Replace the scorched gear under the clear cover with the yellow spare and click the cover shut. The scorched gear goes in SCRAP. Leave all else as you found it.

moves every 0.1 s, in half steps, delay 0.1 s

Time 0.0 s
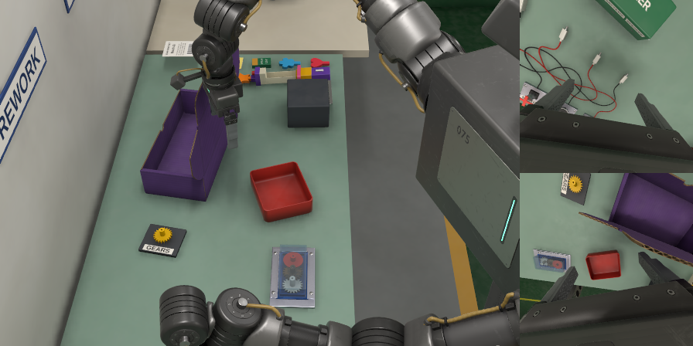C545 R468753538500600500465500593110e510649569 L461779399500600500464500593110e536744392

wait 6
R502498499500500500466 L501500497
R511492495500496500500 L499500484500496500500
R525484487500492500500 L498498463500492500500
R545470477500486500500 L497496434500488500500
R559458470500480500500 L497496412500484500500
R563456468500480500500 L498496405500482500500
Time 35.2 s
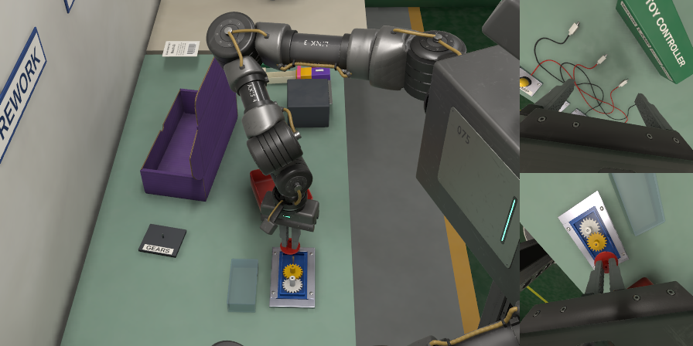C545 R504793488500600500405500531011e478698537 L460778372500600500448500585110e534742378

R503514498
R500510500
hold
R500500500
hold
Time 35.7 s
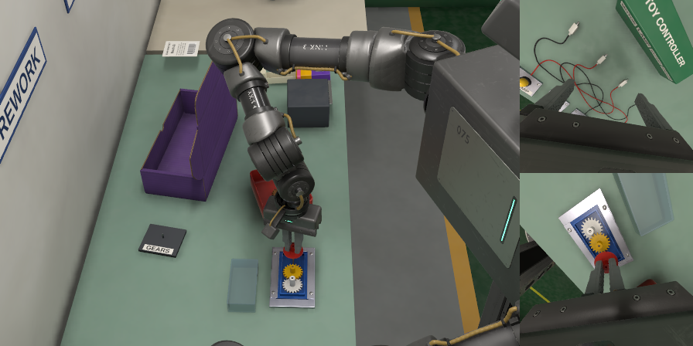C545 R504795488501600500405500532011e478700537 L460778372500600500448500585110e534742378

hold
R498504501
R499508503
R501512502
R500512500
R500508500
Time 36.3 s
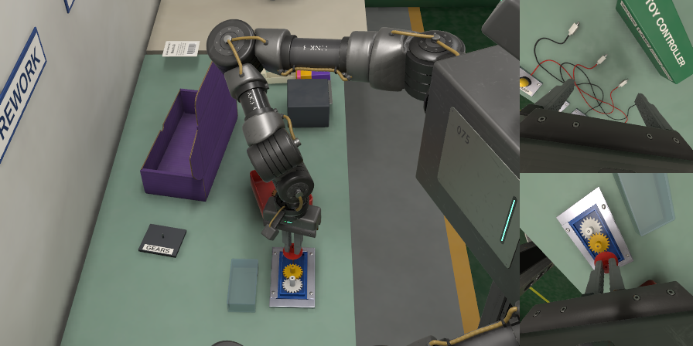C545 R504797489501600500405500532011e478701537 L460778372500600500448500585110e534742378

R500504500
hold
hold
R500508500
R500518500
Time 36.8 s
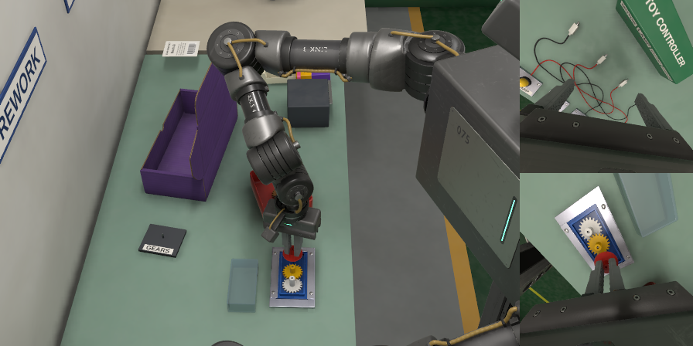C545 R504798489500600500405500532011e479703537 L460778372500600500448500585110e534742378

R500520500
R500516500499498503500
R500512500499484503500
R500508500500470500500e498498497
R500502500500464500500e500498496
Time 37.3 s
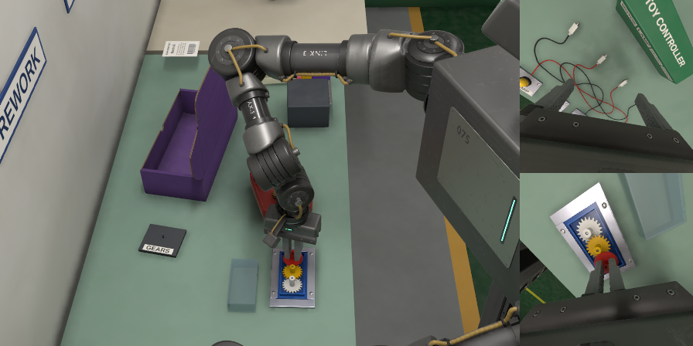C545 R504803489500600500403500524011e479705537 L460778372500600500448500585110e534742378

R500500500500462500500
R500500500500462500500
R500500500500464500500
R500500500500464500500
R500502500500466500500
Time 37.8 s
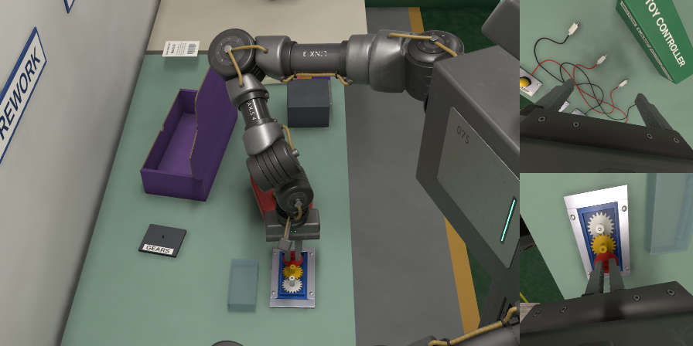C545 R504803489500600500401500490011e479706537 L460778372500600500448500585110e534742378

R501504502500478500500
R503506501
hold
R500502500
hold
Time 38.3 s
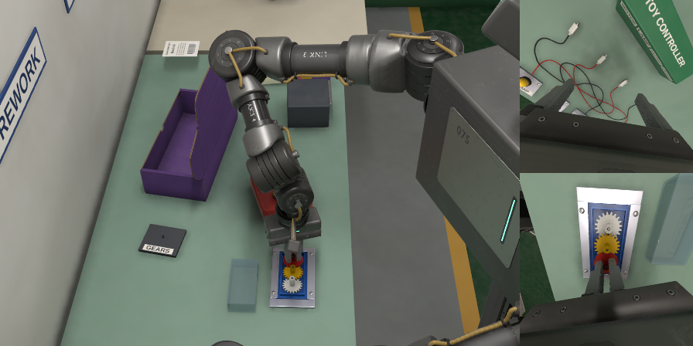C545 R504804489500600500403500477011e479707537 L460778372500600500448500585110e534742378

hold
R500500500500500500516
hold
hold
hold
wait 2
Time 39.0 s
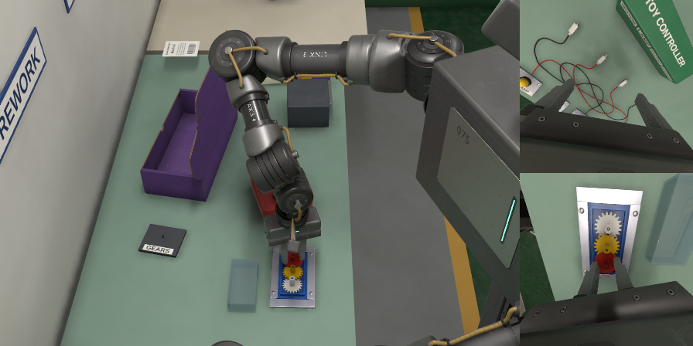C545 R504804489500600500403500477027e479707537 L460778372500600500448500585110e534742378

R500490500
R500474500
R491468494500504500500e495470491
R472472482500510500500e493468488
R449482471500516500540e492472484
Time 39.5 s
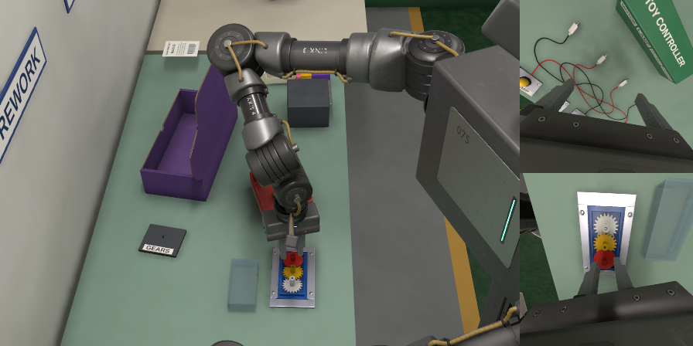C545 R501798487500600500402500480027e478701536 L460777372500600500448500585110e534742378

R428492460500520500540
R420498455500522500540
R423502456500522500540
R435504463500518500531
R449506471500514500500
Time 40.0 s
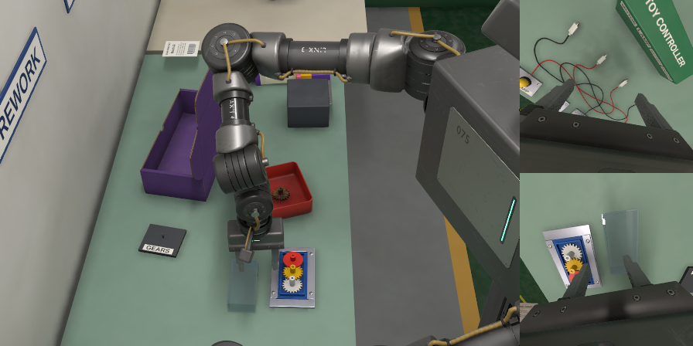C545 R482798476500600500400500499074e476699529 L460778372500600500448500585110e534742378

R467508481500510500500
R483512492501506502500
R493512497499504503500
hold
hold
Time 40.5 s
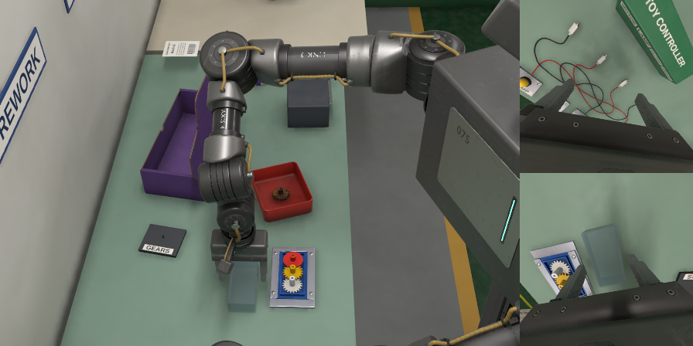C545 R477800474500600500400500504076e476701526 L460778372500600500448500585110e534742378

hold
R500518500
R502534499
R502536499
R500528500e500512493
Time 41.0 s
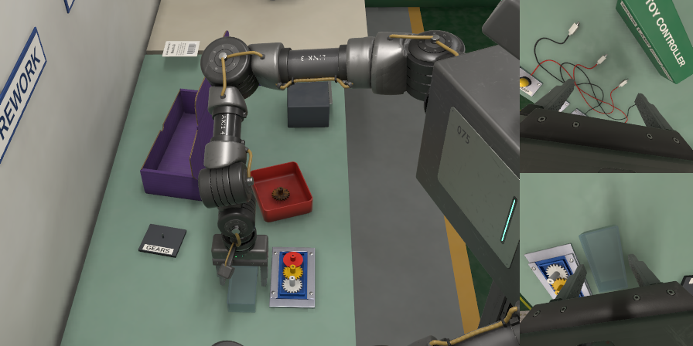C545 R477806473500600500400500504076e476705525 L460778372500600500448500585110e534742378

R500516500
hold
hold
R501500502500500500460
R500500500500500500460
R500500500500500500460
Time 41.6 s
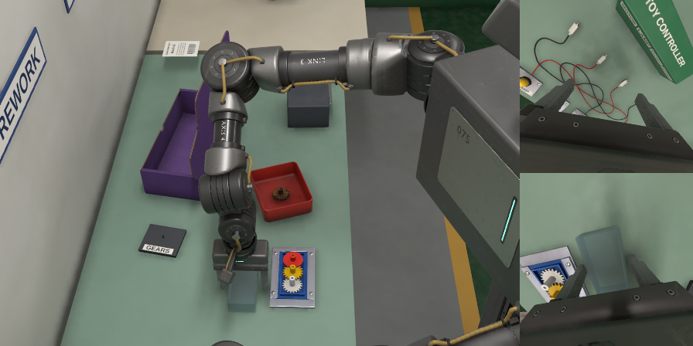C545 R477808474500600500400500504075e476705525 L460778372500600500448500585110e534742378

R500498500500500500460
R500498500500500500490
R500498500500500500490
R500500500500500500490
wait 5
R502480499
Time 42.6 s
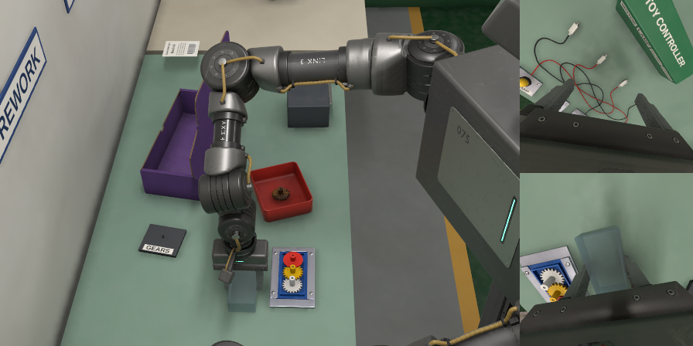C545 R477808474500600500400500504058e476705525 L460778372500600500448500585110e534742378

R506460501
R526456508
R552460515
R574466520
R583468524
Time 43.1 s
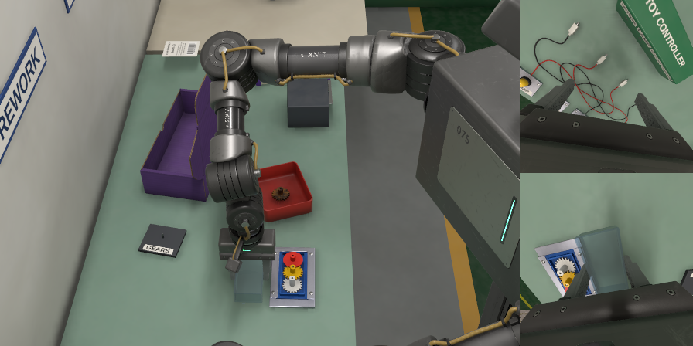C545 R485798476499600500400499504058e476700529 L460778372500600500448500585110e534742378

R580476523e500492504
R568484519e499492494
R551496513
R533506508
R518516506
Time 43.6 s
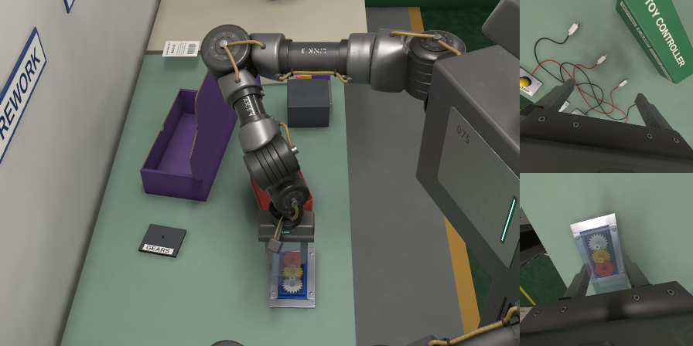C545 R502794481499600500400499504058e476700528 L460778372500600500448500585110e534742378

R507516503
R500510500
hold
hold
hold
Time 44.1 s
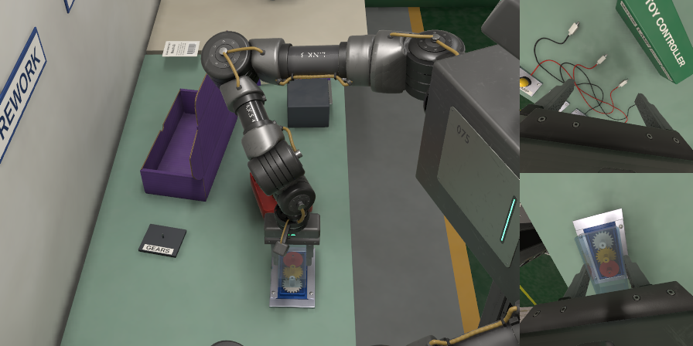C545 R504797481500600500400500504058e476702528 L460778372500600500448500585110e534742378

R500512500
R498524501
R498530501
R500528500
R500522500
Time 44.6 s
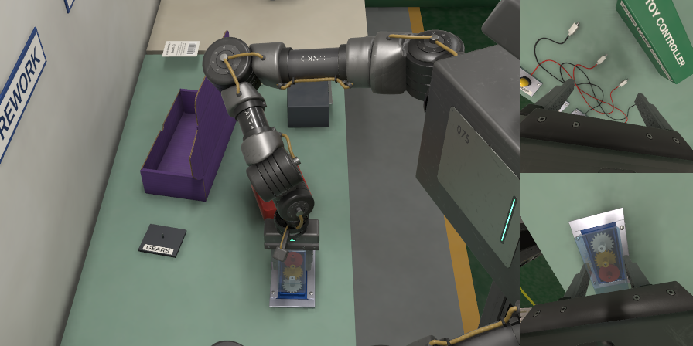C545 R503803481500600500400500504058e477706529 L460778372500600500448500585110e534742378

R500516500
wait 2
R500500500
hold
R500500500
R500506500
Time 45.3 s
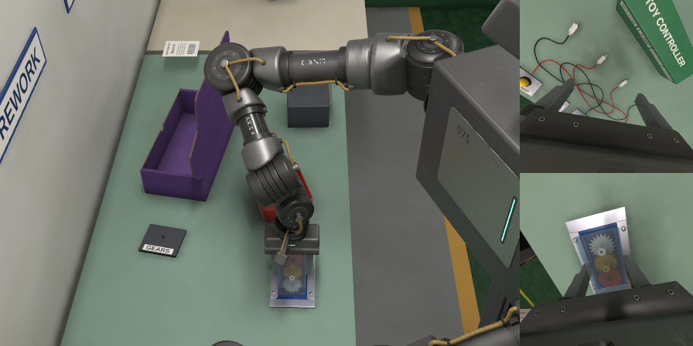C545 R503805481500600500400500504058e477708529 L460778372500600500448500585110e534742378

R500514500
R500520500
R500528500
R500528500
hold
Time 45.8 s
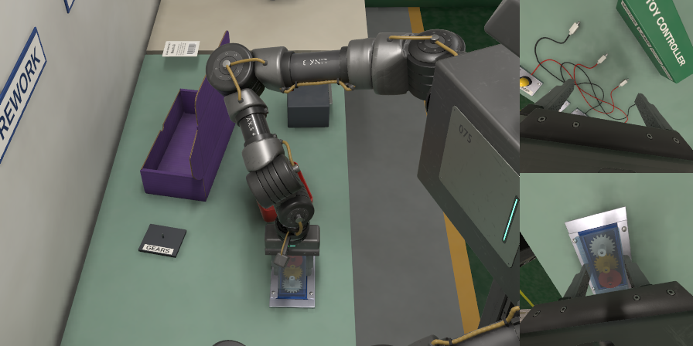C545 R503806481500600500400500504058e477709529 L461777372500600500448500585110e534741378

hold
hold
R500518500
R500508500
R500502500
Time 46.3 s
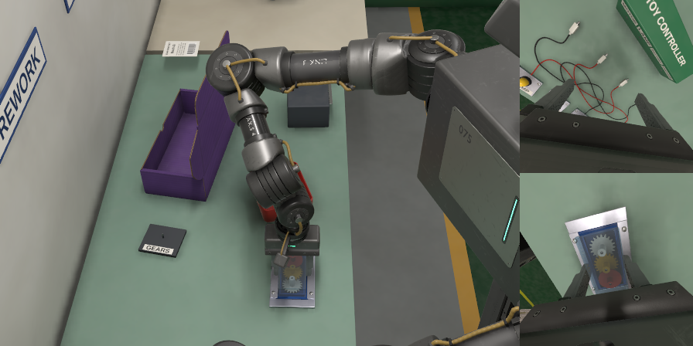C545 R503806481500600500400500504058e477709529 L460778372500600500448500585110e534742378

R500496500
R500494500
hold
hold
R500496500500500500518
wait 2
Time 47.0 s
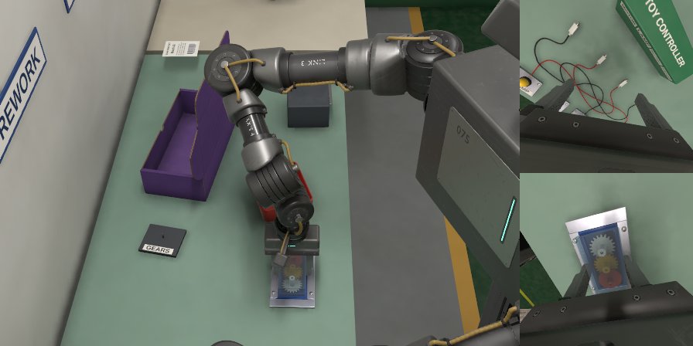C545 R503805481500600500400500504058e477709529 L460778372500600500448500585110e534742378

hold
hold
hold
R500498500
R500486500
R500470500e493470497
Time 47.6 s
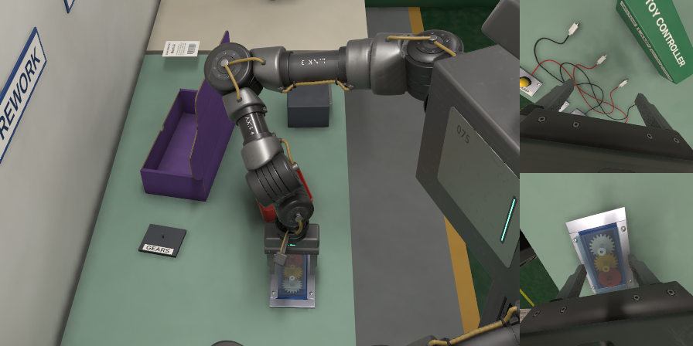C545 R503804481500600500400500504076e477708529 L460778372500600500448500585110e534742378

R500444500
R502424499
R500420500
R501430502
R500450500e498450497 Le500500500
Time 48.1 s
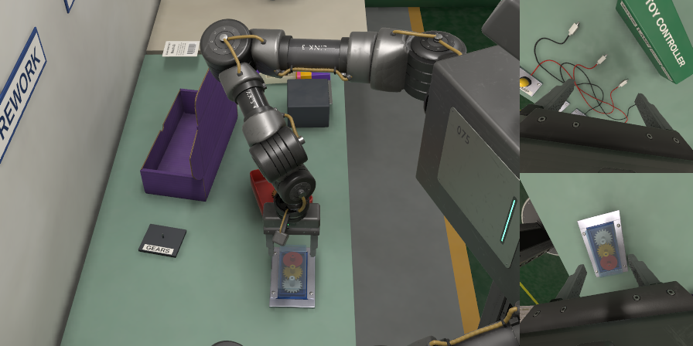C545 R503786481500600500400500504076e476693529 L460778372500600500448500585110e534742378

R500468500e500460496
R500484500e500476493
hold
hold
hold
